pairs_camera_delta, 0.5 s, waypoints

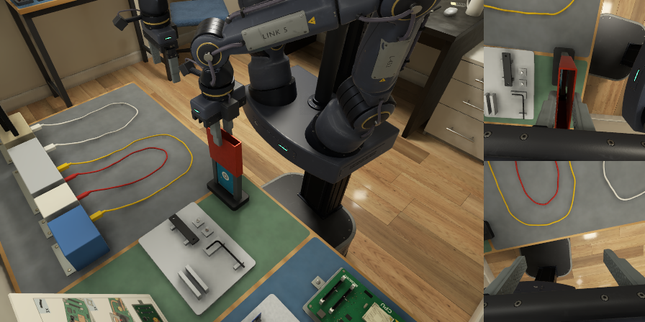R -207 -255 883, 1 69 72, -57 -59 57, 110. L -43 -55 731, 4 68 73, 72 -53 45, 20. Base. Camera 699, -1 -69 -72

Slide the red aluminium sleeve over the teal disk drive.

R: position x=+0 y=+0 z=+0 rotation rx=+0.0 ry=+0.0 rz=+0.0 | L: position x=+3 y=+31 z=+33 rotation rx=-1.0 ry=-1.0 rz=+1.0 grip=-20 | base forward=+0 left=+0 turn_left=+0.0
